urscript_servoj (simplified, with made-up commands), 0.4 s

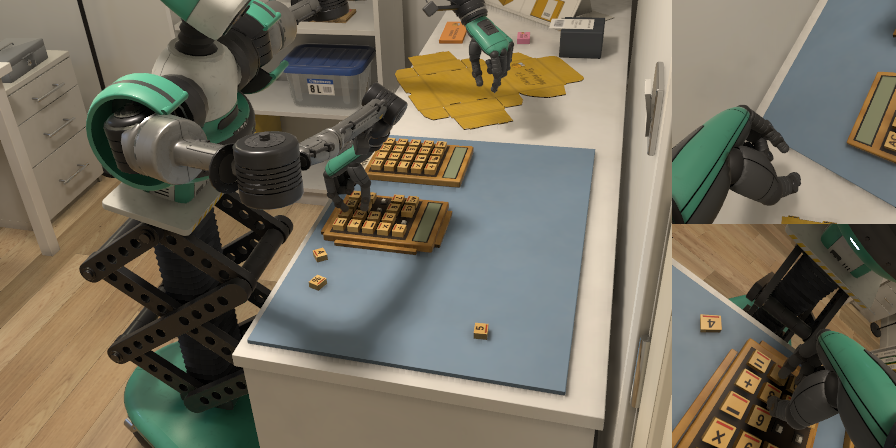R joints 109 25 -98 106 120 -88 -102, 367 -14 56, 16 1 -99, -99 0 -16, 13, tips 15 26 124, 15 65 125, 7 43 74, -10 40 66, -22 39 59. L joints 105 80 -82 93 105 -65 -23, 556 384 144, -1 0 -100, -82 57 1, 15, tips 15 -26 124, 15 -68 126, 6 -43 74, -10 -41 65, -21 -39 60. Torso joints 156. Base. Camera 803 -1206 844, -31 78 -55, 95 31 -9
right: servoj([1.9005, 0.4361, -1.7107, 1.8466, 2.0951, -1.5304, -1.7785])
right: rq_move(219)
right: set_thumb([0.015, 0.026, 0.124])
right: set_index([0.015, 0.065, 0.125])
right: set_middle([0.007, 0.043, 0.074])
right: set_ring([-0.010, 0.040, 0.066])
right: set_little([-0.022, 0.039, 0.059])
left: servoj([1.8337, 1.3887, -1.4373, 1.6259, 1.8261, -1.1372, -0.4057])
left: rq_move(215)
left: set_thumb([0.015, -0.026, 0.124])
left: set_index([0.015, -0.068, 0.126])
left: set_middle([0.006, -0.043, 0.074])
left: set_ring([-0.010, -0.041, 0.065])
left: set_little([-0.021, -0.039, 0.060])
set_torso([0.156])
set_base([0.000, 0.000, 0.0000])

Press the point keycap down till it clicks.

right: servoj([1.9210, 0.4450, -1.6813, 1.8627, 2.1104, -1.5530, -1.7567])
right: rq_move(214)
right: set_index([0.015, 0.069, 0.126])
right: set_middle([0.006, 0.043, 0.073])
left: servoj([1.8350, 1.3872, -1.4365, 1.6240, 1.8262, -1.1388, -0.4056])
left: rq_move(216)
left: set_index([0.015, -0.069, 0.125])
set_base([0.000, 0.000, 0.0001])
